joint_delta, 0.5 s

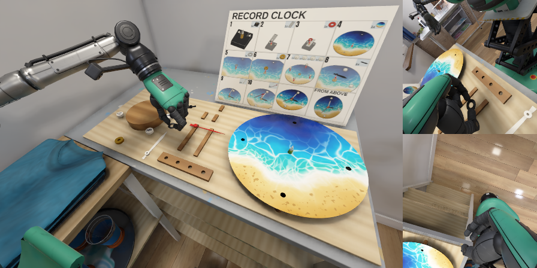R joints 127 124 -94 132 -66 91 -51, 338 -346 117, 40 82 -40, -17 -37 -92, 14, tips 15 32 125, 21 62 126, 4 62 126, -12 61 122, -28 64 109. L joints 108 72 -88 103 128 -87 -76, 449 252 80, 0 1 -100, 31 95 1, 8, tips 18 -30 107, 18 -62 108, 6 -44 68, -10 -42 60, -21 -40 54. Torso joints 150. Base. Head 23 32. Camera 191 35 369, 62 33 -71, 38 -92 -10

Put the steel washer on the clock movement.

R500500501500501501500501t500500500i500501500m500500500r500500500l500500500 L508333488501480609631492t500496498i501505498m500500497r500499497l500499498 B500500500
